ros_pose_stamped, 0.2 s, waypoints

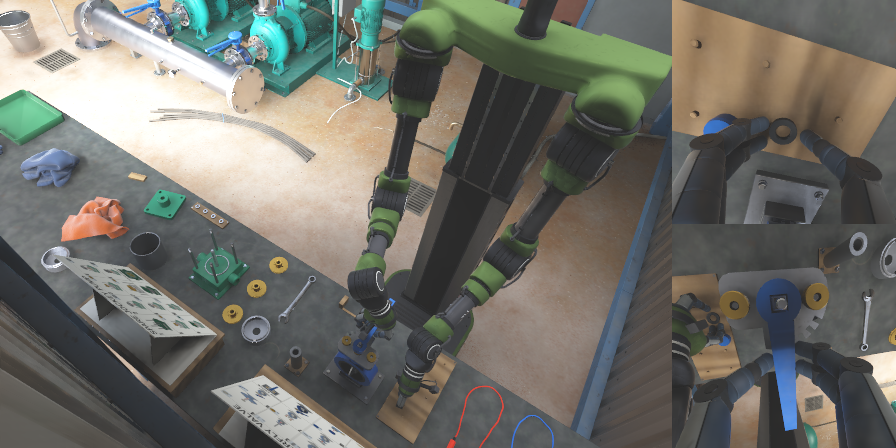R 532 -1 1041, -2 -14 -99, 4 -99 14, 20, tips 0 -19 145, 12 19 146, -12 19 147. L 550 158 828, 0 0 -100, 98 22 0, 34, tips 0 26 146, 12 -24 147, -12 -25 147. Base. Camera 1039 209 2207, -51 -35 -79, -61 79 3
right_pose: {position: {x: 0.5319, y: -0.0007, z: 1.0406}, orientation: {x: 0.997, y: 0.021, z: -0.012, w: 0.072}}
right_gripper: {position: 0.0205}
right_thumb: {thumb_x: 0.0000, thumb_y: -0.0188, thumb_z: 0.1450}
right_index: {index_x: 0.0115, index_y: 0.0191, index_z: 0.1462}
right_middle: {middle_x: -0.0115, middle_y: 0.0185, middle_z: 0.1468}
left_pose: {position: {x: 0.5498, y: 0.1585, z: 0.8277}, orientation: {x: -0.626, y: -0.780, z: -0.001, w: 0.000}}
left_gripper: {position: 0.0340}
left_thumb: {thumb_x: 0.0000, thumb_y: 0.0263, thumb_z: 0.1458}
left_index: {index_x: 0.0115, index_y: -0.0243, index_z: 0.1470}
left_middle: {middle_x: -0.0115, middle_y: -0.0252, middle_z: 0.1468}
base: {forward: 0.0000, left: 0.0000, turn_left: 0.000}

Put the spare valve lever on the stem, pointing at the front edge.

right_pose: {position: {x: 0.5320, y: -0.0007, z: 1.0423}, orientation: {x: 0.997, y: 0.021, z: -0.012, w: 0.072}}
right_gripper: {position: 0.0284}
right_thumb: {thumb_x: 0.0000, thumb_y: -0.0238, thumb_z: 0.1450}
right_index: {index_x: 0.0115, index_y: 0.0251, index_z: 0.1462}
right_middle: {middle_x: -0.0115, middle_y: 0.0245, middle_z: 0.1468}
left_gripper: {position: 0.0233}
left_thumb: {thumb_x: 0.0000, thumb_y: 0.0202, thumb_z: 0.1458}
left_index: {index_x: 0.0115, index_y: -0.0182, index_z: 0.1470}
left_middle: {middle_x: -0.0115, middle_y: -0.0201, middle_z: 0.1468}
